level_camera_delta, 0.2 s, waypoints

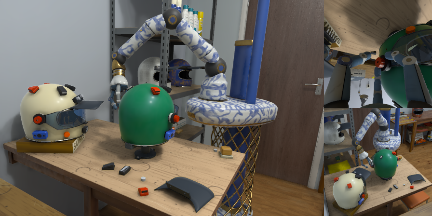R -190 227 1062, 12 88 -46, 88 -31 -37, 40, tips 0 -27 147, 23 14 147, -26 14 147. Base. Camera 429, 1 21 98, 100 -5 0

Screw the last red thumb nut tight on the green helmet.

R495522490501500500498t500500500i500500500m504499500 B500500500
